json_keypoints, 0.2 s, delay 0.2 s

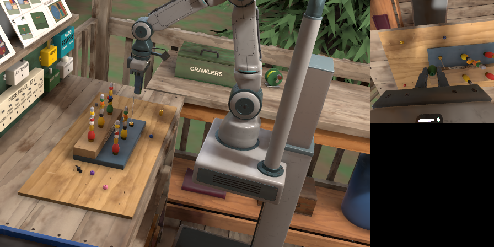R 445 34 170, 0 0 -100, -9 100 0, 23. Base. Camera 0 1448 865, 16 -86 -48, -96 -25 14
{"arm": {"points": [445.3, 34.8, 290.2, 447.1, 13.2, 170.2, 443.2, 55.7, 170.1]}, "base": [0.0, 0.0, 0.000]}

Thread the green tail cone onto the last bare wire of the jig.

{"arm": {"points": [447.1, 70.0, 299.4, 447.5, 60.1, 179.4, 445.7, 80.1, 179.5]}, "base": [-0.1, 0.0, 0.000]}
